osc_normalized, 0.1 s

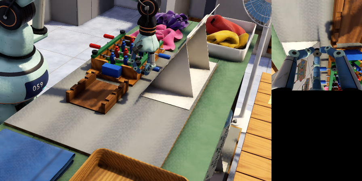R 482 87 139, 1 -1 -100, -84 54 -1, 19, tips 0 -16 146, 15 9 146, -16 9 146. Base. Camera 885 -962 726, -32 79 -52, 91 41 6

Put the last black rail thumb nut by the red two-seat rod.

[-0.052, 0.162, -0.002, 0.001, -0.001, 0.159, 0.95, 0.000, 0.000, 0.000, 0.000, 0.000, 0.000, 0.000, 0.000, 0.000, 0.000, 0.000, 0.000]
